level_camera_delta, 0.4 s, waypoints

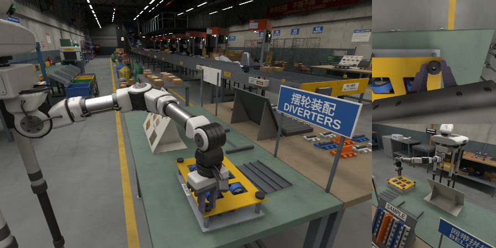R 59 443 476, 0 100 0, -86 0 -51, 28. Base. Camera 534, 0 36 93, 100 1 0

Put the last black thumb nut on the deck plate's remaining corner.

R500502498500607500472 B500500500
